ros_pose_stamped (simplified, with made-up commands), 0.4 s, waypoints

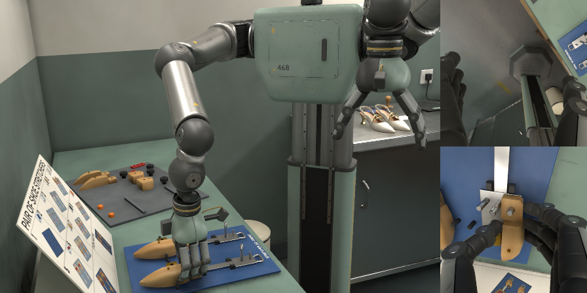R 611 -118 898, -6 -11 -99, 57 81 -13, 27, tips 0 -24 144, 23 21 147, 0 21 147, -23 21 147. L 499 257 1207, 0 0 -100, 0 -100 0, 126, tips 0 76 145, 23 -74 147, 0 -74 147, -23 -74 147. Base. Camera 1325 354 1429, -85 -45 -29, -45 89 -4
right_pose: {position: {x: 0.6113, y: -0.1185, z: 0.8982}, orientation: {x: -0.301, y: -0.951, z: 0.062, w: 0.014}}
right_gripper: {position: 0.0265}
right_thumb: {thumb_x: 0.0000, thumb_y: -0.0237, thumb_z: 0.1442}
right_index: {index_x: 0.0230, index_y: 0.0213, index_z: 0.1470}
right_middle: {middle_x: 0.0000, middle_y: 0.0205, middle_z: 0.1469}
right_ring: {ring_x: -0.0230, ring_y: 0.0211, ring_z: 0.1470}
left_pose: {position: {x: 0.4987, y: 0.2568, z: 1.2068}, orientation: {x: 1.000, y: 0.000, z: -0.001, w: 0.001}}
left_gripper: {position: 0.1261}
left_thumb: {thumb_x: 0.0000, thumb_y: 0.0757, thumb_z: 0.1449}
left_index: {index_x: 0.0230, index_y: -0.0740, index_z: 0.1466}
left_middle: {middle_x: 0.0000, middle_y: -0.0740, middle_z: 0.1466}
left_ring: {ring_x: -0.0230, ring_y: -0.0740, ring_z: 0.1466}
base: {forward: 0.0000, left: 0.0000, turn_left: 0.000}

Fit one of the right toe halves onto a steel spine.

right_pose: {position: {x: 0.6024, y: -0.1230, z: 0.9382}, orientation: {x: -0.297, y: -0.953, z: 0.062, w: 0.017}}
right_gripper: {position: 0.0343}
right_thumb: {thumb_x: 0.0000, thumb_y: -0.0291, thumb_z: 0.1454}
right_index: {index_x: 0.0230, index_y: 0.0273, index_z: 0.1470}
right_middle: {middle_x: 0.0000, middle_y: 0.0265, middle_z: 0.1469}
right_ring: {ring_x: -0.0230, ring_y: 0.0271, ring_z: 0.1470}
left_pose: {position: {x: 0.4984, y: 0.2564, z: 1.2073}, orientation: {x: 1.000, y: 0.000, z: 0.000, w: 0.000}}
base: {forward: 0.0001, left: 0.0001, turn_left: 0.000}
